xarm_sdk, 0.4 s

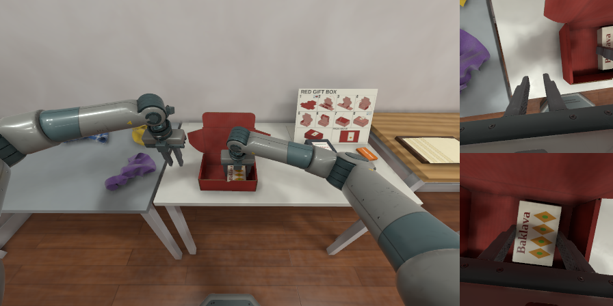R 641 -27 828, 24 0 -97, -2 -100 0, 84. L 601 220 943, 16 0 -99, -1 -100 0, 30. Base. Head 0 43. Camera 139 2 1436, 72 0 -69, 1 -100 0
right.set_servo_cartesian([640.7, -27.2, 827.8, -180.0, -13.9, -1.0])
right.set_gripper_position(557)
left.set_servo_cartesian([601.2, 219.7, 942.6, 179.9, -8.9, -0.8])
left.set_gripper_position(199)
base.move(0.0, 0.0, 0.0)
head.move(0.3, 43.3)

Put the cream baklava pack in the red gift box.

right.set_servo_cartesian([640.7, -27.5, 829.9, -179.9, -13.9, -1.0])
right.set_gripper_position(540)
left.set_servo_cartesian([601.1, 219.6, 942.7, 179.9, -8.9, -0.8])
